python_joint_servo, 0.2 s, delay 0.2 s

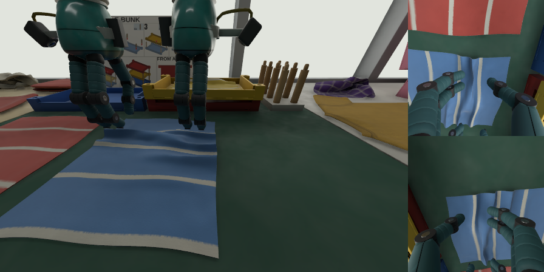R joints 109 38 -75 108 -92 88 100, 415 13 48, 1 0 -100, -99 11 0, 40, tips 0 -29 145, 12 28 146, -12 28 146. L joints 107 68 -80 123 -88 80 77, 422 154 47, -1 0 -100, 100 -2 0, 39, tips 0 29 145, 12 -28 146, -12 -28 146. Torso joints 396. Base. Head 0 32. Camera 187 0 144, 85 0 -53, 0 -100 0
right.servo_j([1.896, 0.662, -1.306, 1.884, -1.605, 1.540, 1.739])
right.gripper.move(0.040)
right.move_thumb(0.000, -0.029, 0.145)
right.move_index(0.012, 0.028, 0.146)
right.move_middle(-0.012, 0.028, 0.146)
left.servo_j([1.863, 1.188, -1.402, 2.142, -1.539, 1.404, 1.346])
left.gripper.move(0.039)
left.move_thumb(0.000, 0.029, 0.145)
left.move_index(0.012, -0.028, 0.146)
left.move_middle(-0.012, -0.028, 0.146)
torso.move(0.396)
base.move(0.000, 0.000, 0.000)
head.move(0.001, 0.558)

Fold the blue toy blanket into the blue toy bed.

right.servo_j([1.894, 0.675, -1.300, 1.791, -1.599, 1.541, 1.649])
right.gripper.move(0.042)
right.move_thumb(0.000, -0.031, 0.145)
right.move_index(0.012, 0.029, 0.147)
right.move_middle(-0.012, 0.029, 0.147)
left.servo_j([1.867, 1.166, -1.404, 2.021, -1.532, 1.406, 1.265])
left.gripper.move(0.042)
left.move_thumb(0.000, 0.030, 0.145)
left.move_index(0.012, -0.029, 0.147)
left.move_middle(-0.012, -0.029, 0.147)
